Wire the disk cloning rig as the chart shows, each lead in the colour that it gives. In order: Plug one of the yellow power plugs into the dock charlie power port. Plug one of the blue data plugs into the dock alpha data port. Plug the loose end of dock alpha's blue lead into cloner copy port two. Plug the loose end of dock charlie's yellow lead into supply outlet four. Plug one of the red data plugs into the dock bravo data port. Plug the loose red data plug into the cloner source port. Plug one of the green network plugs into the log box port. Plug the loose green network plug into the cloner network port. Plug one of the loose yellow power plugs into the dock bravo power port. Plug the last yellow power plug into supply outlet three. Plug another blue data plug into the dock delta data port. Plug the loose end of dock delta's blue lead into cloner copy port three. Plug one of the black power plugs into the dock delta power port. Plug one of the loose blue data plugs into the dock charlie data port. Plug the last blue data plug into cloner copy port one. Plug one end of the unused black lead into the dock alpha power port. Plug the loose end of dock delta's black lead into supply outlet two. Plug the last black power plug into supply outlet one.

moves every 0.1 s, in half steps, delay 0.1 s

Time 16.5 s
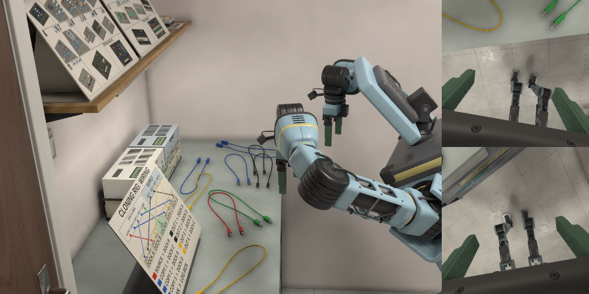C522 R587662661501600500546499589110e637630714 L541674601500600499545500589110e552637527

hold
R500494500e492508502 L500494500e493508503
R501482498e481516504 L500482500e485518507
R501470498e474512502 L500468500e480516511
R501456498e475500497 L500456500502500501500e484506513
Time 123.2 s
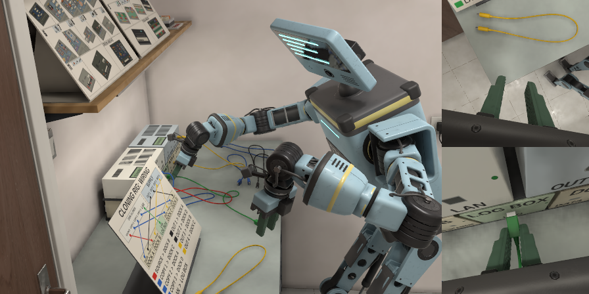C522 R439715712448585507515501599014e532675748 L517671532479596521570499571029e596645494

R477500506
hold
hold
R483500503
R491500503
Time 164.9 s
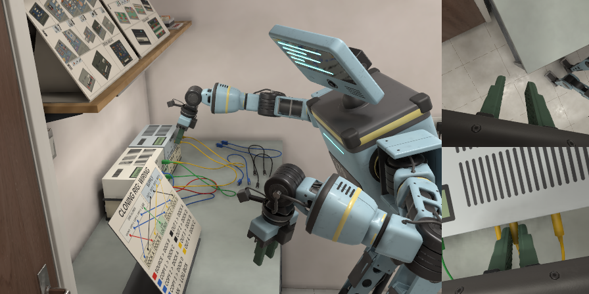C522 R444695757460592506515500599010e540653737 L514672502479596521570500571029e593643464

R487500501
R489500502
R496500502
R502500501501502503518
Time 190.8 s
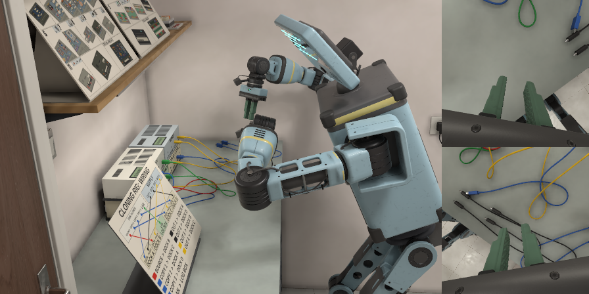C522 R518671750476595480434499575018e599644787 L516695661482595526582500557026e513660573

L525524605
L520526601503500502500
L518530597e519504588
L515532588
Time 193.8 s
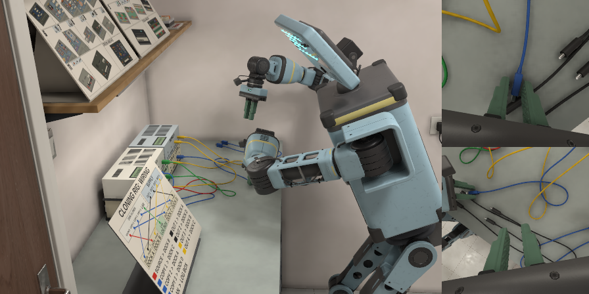C522 R518671750476595480434499575018e599644787 L519723706481594528582500557019e524671614

L507500490
hold
L501502498
L501502498500500500481
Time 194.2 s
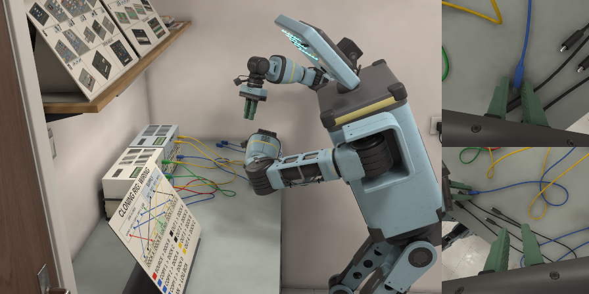C522 R518671750476595480434499575018e599644787 L520723705481594528582500557019e523671613

hold
L498500499
hold
hold
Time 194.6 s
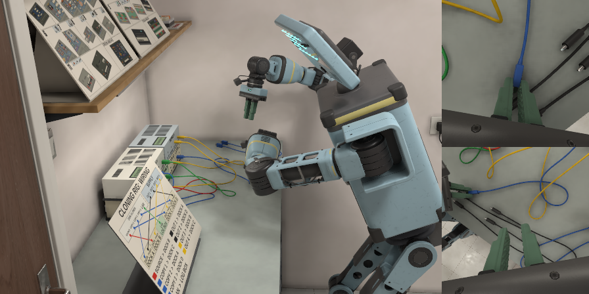C522 R518671750476595480434499575018e599644787 L520723705481594528582500557009e523671612

hold
L499480502500500500506
L496460502500502500500
L493440500500506500500
R499500494500502500503 L490430493503514502500
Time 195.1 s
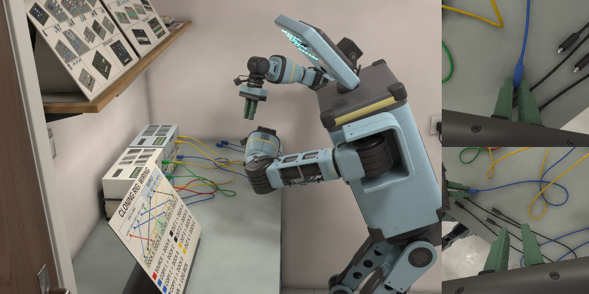C522 R518671750476595480434499575018e599644787 L519718705481594528583500556009e522667612

R495500472496506499500 L483430479505528506500
R489498442490510500500 L476440464508542510500
R485496412484514501500e467502495 L473452455511550512500
R483494394480518501504 L475460451514554515500e473486411
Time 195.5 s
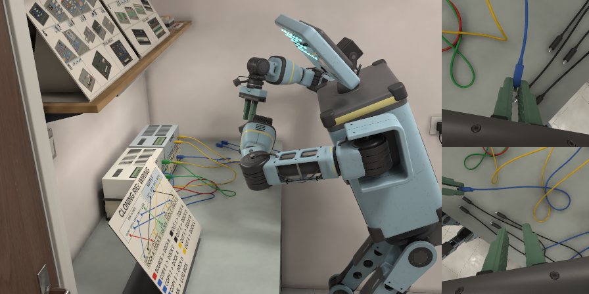C522 R517671744475594477437502578021e596645787 L516705701483592535592502539009e518663605

R481492385478518500500 L476466450515554517500e479488410
R481492385478518500500 L473468450515552520500e488492412
R481496385478518500500 L475476449514552522500
R481494385478518500503 L475476449516552523500
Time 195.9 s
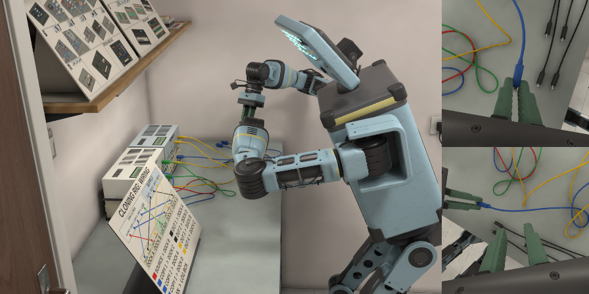C522 R512669717470589465449516584025e582647783 L510696689489585552599515497009e513661581

R481494385478518497500 L476478450518552527500
R480492387476518496500 L475476449518550530500
R481494390478516497500 L476476447518548530500
R481496393478516497504 L476476447520548531500
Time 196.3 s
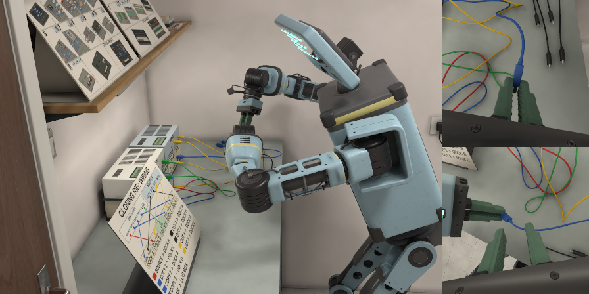C522 R509668696468584456459530586028e570649777 L505692679494577564589533468009e514662568

R482498395479516495500e435510453 L476478447521546534500
R482500398481514496500 L476478447521544536500
R481504407482512498500 L476476447523542537500
R482510420485510497500 L476476447524542539500
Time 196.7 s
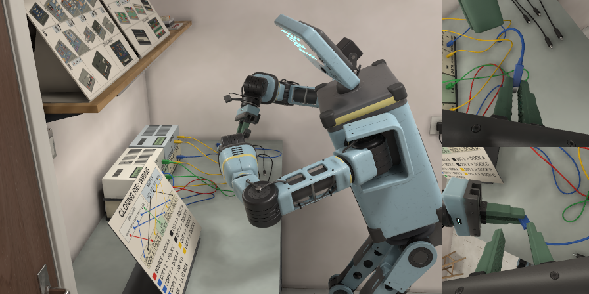C522 R504667670465576446471546584032e552653764 L499686666501564577559561448009e520665549

R484518443489506498500 L476478450524538539500
R487522467 L478480454521532536500
R493516485 L482484463518526530500
R498506496 L488488472515520525500
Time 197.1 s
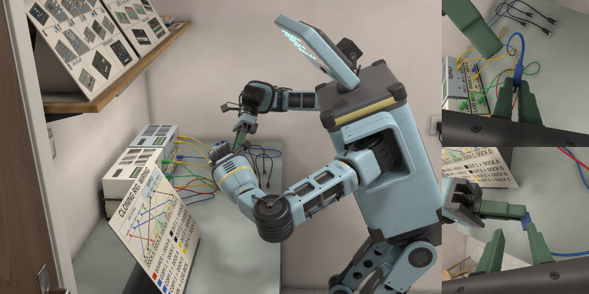C522 R501671660464574442474552582032e548656758 L494681655507551586526582449009e525670541

L493492485e508504488
L496496495504504505500e501496496
hold
hold
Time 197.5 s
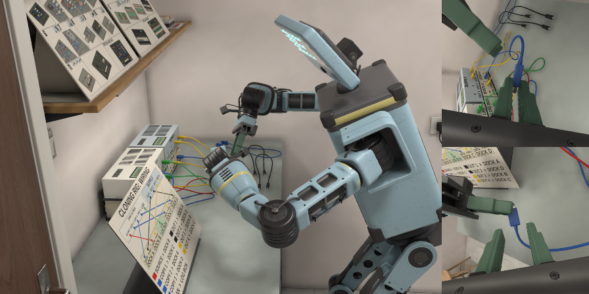C522 R501671659464573442474552582032e548657758 L493680653509547588516587452009e526670539

hold
hold
L502500501
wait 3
R495514489
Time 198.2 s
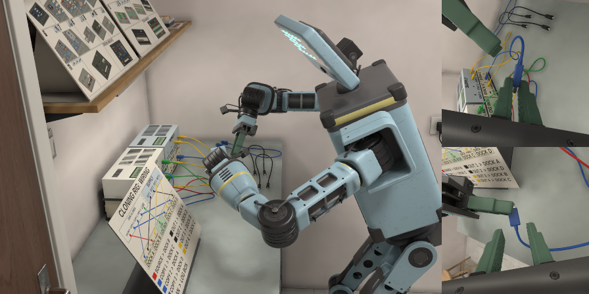C522 R501671659464573442474552582032e548656758 L493680653509547588516587452009e526670540

R490526479
R488534475500498500500
R487532477
R489526480
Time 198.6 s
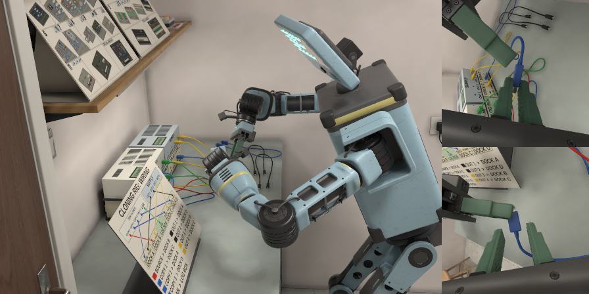C522 R499677655465573442474552582032e545660754 L493680653509547588516586452009e526670540

R492516487
hold
R498502499
R500500500500500500468
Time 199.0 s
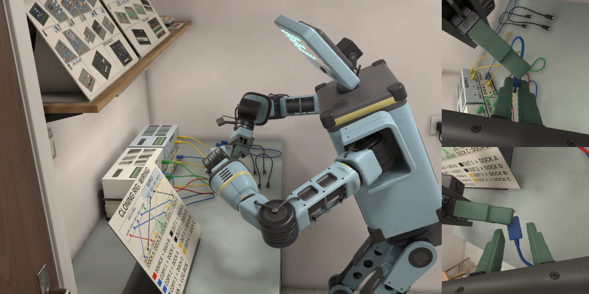C522 R498679653465573442474552581032e545661753 L493680653509547588516587452009e526670540

hold
hold
hold
hold
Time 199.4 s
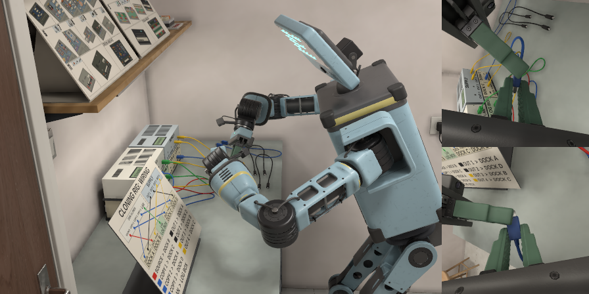C522 R498680653465573442474552582016e545661753 L493680653509547588516587452009e526670540

hold
R500500500500500500506 L500500500498500499517
hold
L502502501500500500500
hold
L500496490
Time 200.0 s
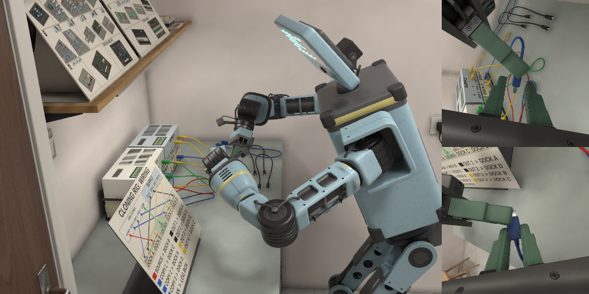C522 R498680653465573442474552581016e545661753 L493680653509547588516586452026e526671540

L496484473
L497478452496496495500
L498480433490490486500
R489500509504504501500e499488502 L498482418484482477500
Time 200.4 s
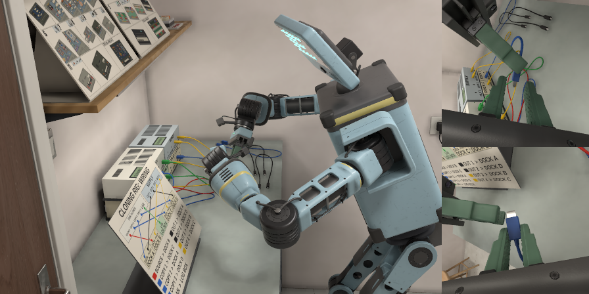C522 R498680653465573442474552581016e545661753 L493677645508549587519585451026e529667533

R465502527512510501500e494478498 L499488412480474469500
R438504547519516501500e491472496 L501492413478470465500
R419506561524520500500 L502496416477466463500
R408504570529524500500 L500494415476464464500
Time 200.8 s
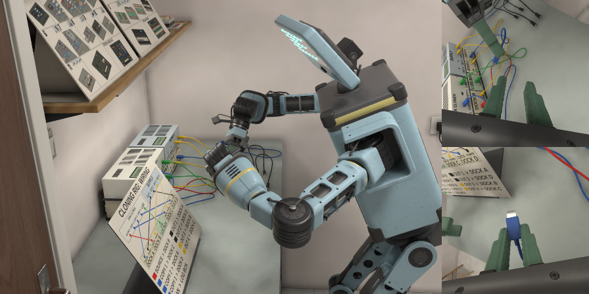C522 R488680660460579453481543588016e543656752 L493675627504559580548569446026e536659522

R407504572530524501500 L501498413476462464500e537462457
R407506572529524503500 L501498413478460465500e537460460
R411508570528524505500 L502498416478456468500
R413512567528524505500 L503498417478456468500
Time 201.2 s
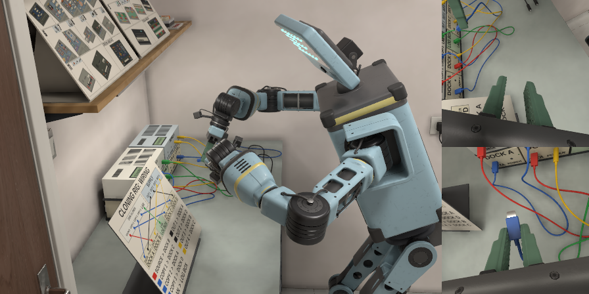C522 R468682675454586478497523597016e538650747 L493674608499572570578544455026e544651513

R417516564527522504500 L502496416479454471500
R427530554524518504500e480490465 L500498415479452471500
R442548538517514504500 L502498416479452474500
R454552522512510503500 L502498416481450475500
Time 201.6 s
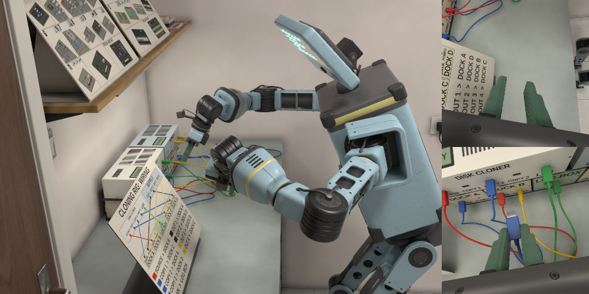C522 R452687688450587501511505599016e534649739 L493673590494582556596520481026e552647508

R459544511 L502496416481448478500
R462528506 L503496415482448480500
R469516506 L503496415482446483500
R481506504 L502498416484448484500
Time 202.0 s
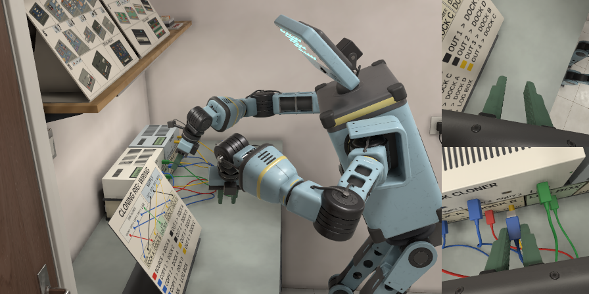C522 R443696691450586506514502599016e532652733 L494673572489590541598504518026e559644503

L501498421486450488500
R498500499 L500496432488456489500
L503496446490464493500
L502498465493476495500
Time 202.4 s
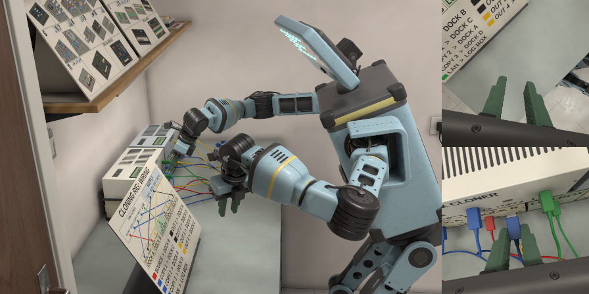C522 R442696691450586505514502599016e532652732 L494672556485595528586499551026e565643501

L500500486
L499500497498498499500
hold
hold
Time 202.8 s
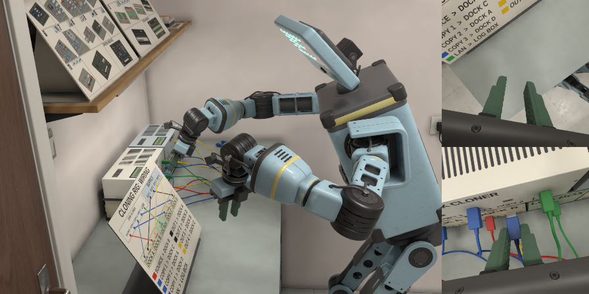C522 R441696691450586505514502599016e532652732 L494672553484596524582499557026e565643501

R490500500500502500490
R480502501
R477502501501500503500
R479500503
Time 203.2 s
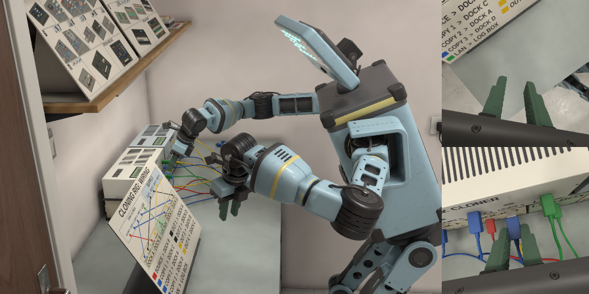C522 R439697691450586506515502599016e531652729 L494672553484596524582499557026e565643501

R481500504500500500500
R478500504
R475500505
R475502505
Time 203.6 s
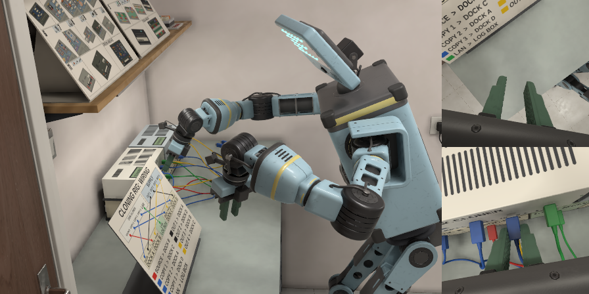C522 R436696691450587506515502599016e530651725 L495671553484596524582499557026e565643501

R477502506
hold
hold
R483502503
R492502502
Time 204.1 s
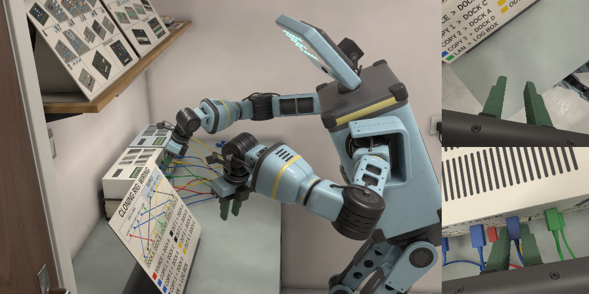C522 R435696692451587506514502599016e529651725 L495671553484596524582499557026e565643501

R500502500
R506500499
R507500500
R508500498
